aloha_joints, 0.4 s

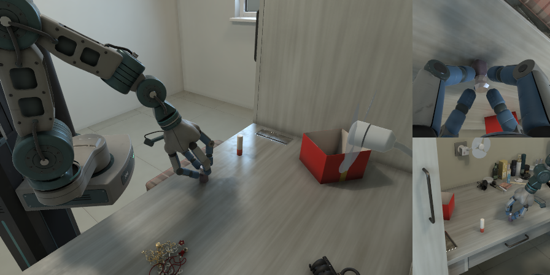R joints 89 -113 -3 137 11 21 -14, 413 -78 49, 44 0 -90, 76 53 37, 31, tips 0 -25 157, 25 0 157, 0 25 157, -25 0 157. Torso joints 444. Camera 407 -687 493, 3 87 -49, 100 -6 -4
[1.555, -1.968, -0.046, 2.396, 0.188, 0.368, -0.252, 0.19, 0.000, -0.025, 0.157, 0.025, 0.000, 0.157, 0.000, 0.025, 0.157, -0.025, 0.000, 0.157, 0.444]

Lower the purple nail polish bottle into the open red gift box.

[1.559, -1.968, -0.033, 2.396, 0.185, 0.353, -0.253, 0.11, 0.000, -0.018, 0.157, 0.019, 0.000, 0.157, 0.000, 0.018, 0.157, -0.018, 0.000, 0.157, 0.444]
